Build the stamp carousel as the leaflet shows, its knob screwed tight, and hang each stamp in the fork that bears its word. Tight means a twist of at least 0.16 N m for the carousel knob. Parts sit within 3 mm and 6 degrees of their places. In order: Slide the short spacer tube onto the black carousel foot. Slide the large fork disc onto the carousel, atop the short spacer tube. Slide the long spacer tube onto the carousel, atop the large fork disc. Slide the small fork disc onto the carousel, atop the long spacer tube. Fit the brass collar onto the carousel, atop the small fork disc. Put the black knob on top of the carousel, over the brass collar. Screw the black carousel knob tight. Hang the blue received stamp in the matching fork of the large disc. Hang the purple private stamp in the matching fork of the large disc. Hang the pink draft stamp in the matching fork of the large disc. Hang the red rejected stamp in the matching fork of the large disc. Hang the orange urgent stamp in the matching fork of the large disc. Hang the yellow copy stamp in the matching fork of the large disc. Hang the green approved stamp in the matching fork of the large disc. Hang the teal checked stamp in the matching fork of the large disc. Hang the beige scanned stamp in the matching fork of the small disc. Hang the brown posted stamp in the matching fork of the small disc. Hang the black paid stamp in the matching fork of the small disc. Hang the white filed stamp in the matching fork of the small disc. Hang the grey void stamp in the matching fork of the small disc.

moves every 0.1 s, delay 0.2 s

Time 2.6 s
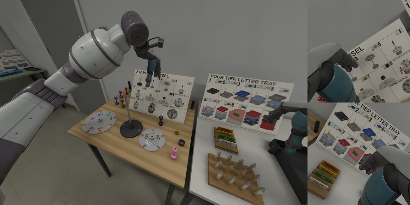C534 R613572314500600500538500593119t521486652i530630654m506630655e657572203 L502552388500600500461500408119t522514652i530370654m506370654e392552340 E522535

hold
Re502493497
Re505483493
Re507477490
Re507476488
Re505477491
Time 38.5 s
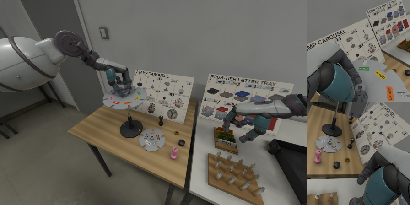C534 R581580319488599491439500579020t521530653i522586655m509555592e662544208 L467558362526593475430500429007t523462653i524425655m508444578e343542296 E522535

L500541500t502483495
L500544500
L500543500
L500539500
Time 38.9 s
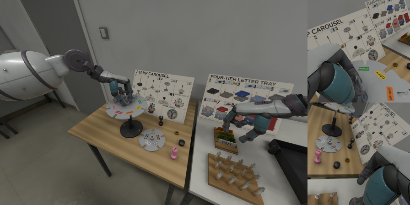C534 R581580319488599491439500579020t521530653i522586655m509555592e662544208 L467573362526593474430500429007t523462653i524425655m508444578e341542293 E522535

L500532500
L500524500
L500513500
L500506500t501487496i502513496
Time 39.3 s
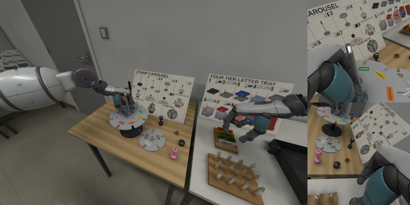C534 R581580319488599491439500579020t521530653i522586655m509555592e662544208 L467589362526593474430500429007t524462653i524425655m508444578e340542291 E522535

R500500500 L500502500t500495499i500504499
Lt500501500i500499500
hold
Lt500501500i500499500
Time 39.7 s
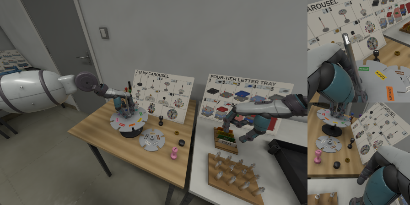C534 R581580319488599491439500579020t521530653i522586655m509555592e662544208 L467592362527593475430501429009t523463654i524424655m508444578e340543291 E522535

hold
Lt500503500i499497500
Lt499505500i499494500m500502503
Lt498505500m500501505
Lm500501510
Lt498502499
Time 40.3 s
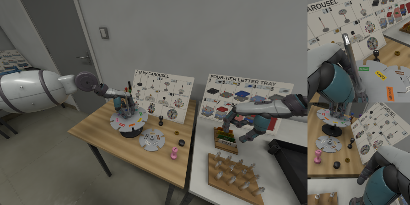C534 R581580319488599491439500579020t521530653i522586655m509555592e662544208 L467592362527593475430501429015t523467654i523419655m508445580e340543291 E522535

Lm500499505
Lm500500503
Lt499500500m500500503
Lt499499500m500500503
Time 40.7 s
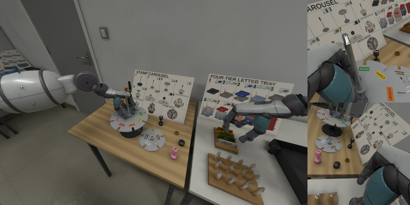C534 R581580319488599491439500579020t521530653i522586655m509555592e662544208 L467592362527593475430501429018t521470653i523417655m509445589e340543291 E522535

Lm500500503
Lt500498501
Lt501500500i500502499m500500501
L498496501t500501500i500500499
L497491504t500503500i499496500
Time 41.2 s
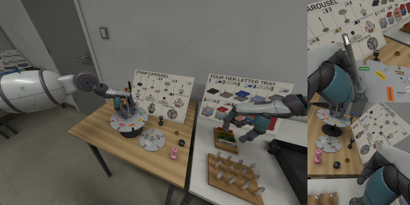C534 R581580319488599491439500579020t521530653i522586655m509555592e662544208 L467592362526593475430500429017t521469653i523417655m509446593e340543291 E522535

L493487513500498500500t500504500i499493500
L488486524501495500500
L483489537501492501500t500502500
L481494546501489502500
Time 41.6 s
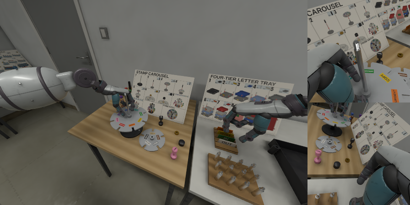C534 R581580319488599491439500579020t521530653i522586655m509555592e662544208 L465588366527593475431501427022t521472653i522413654m509446593e340542291 E522535

L480498550502487502500e507509511
L480499551502487502500e509507514
L481500551502487502500
L482500552503487503500
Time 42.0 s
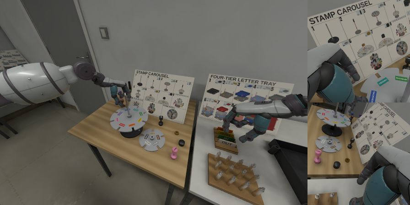C534 R581580319488599491439500579020t521530653i522586655m509555592e662544208 L456585386529594481444500417024t521473653i522411654m509446593e343545295 E522535

L483500552503488503500
L484500552502488503500
L485501552502488503500
L486501553502487503500
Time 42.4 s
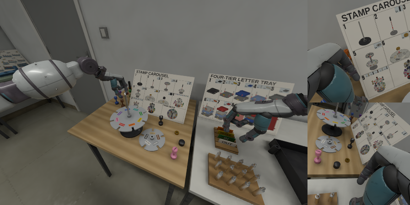C534 R581579319488599491439500579020t521530653i522586655m509555592e662544208 L449585409529595488460501408024t521473653i522411654m509446593e348550303 E522535

L488500553502487503500
L490499554502488503500e527508526
L491499554503488503500e530505528
L491499554502488503500e533504529
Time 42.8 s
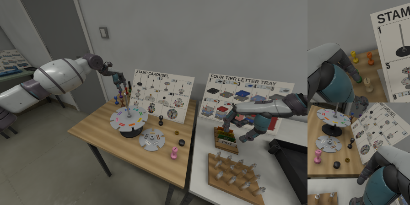C534 R581579319488599491439500579020t521530653i522586655m509555592e662544208 L443585432527596494478500403024t521473653i522411654m509446593e358557314 E522535

L493500554502488503500e537504530
L495500555502488503500e541500531
L496500555501489503500e545495531
L496501553501490503500
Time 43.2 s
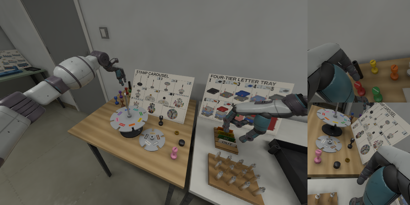C534 R581580319488599490439500579020t521530653i522586655m509555592e662544208 L439585456525597499494500400024t521473653i522411654m509446593e373559327 E522535

L498502546501491503500
L499502537501493503500
L499501526501495503500
L499500517501496502500
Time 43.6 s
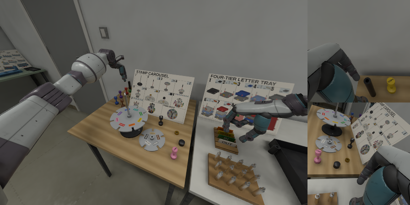C534 R581580319488599490439500579020t521530653i522586655m509555592e662544208 L438586477523597501508499400024t521473653i522411654m509446593e394556340 E522535

L499500509
hold
hold
hold
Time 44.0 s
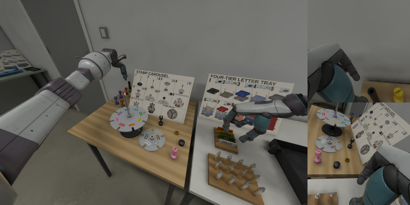C534 R581580319488599491439500579020t521530653i522586655m509555592e662544208 L437586483521598502512499401024t521473653i522411654m509446593e405552345 E522535

L503505500
L507510500
L509516501
L509518501
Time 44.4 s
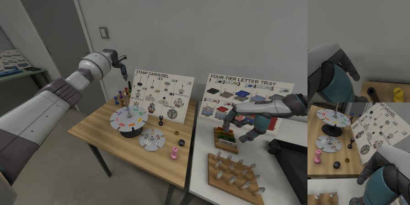C534 R581580319488599491439500579020t521530653i522586655m509555592e662544208 L438587484521598502512500401024t521473653i522411654m509446593e405553345 E522535

L508518501
L506516501t500498500
L503513500t500494500i500504500
L502507500t500491500i501507500
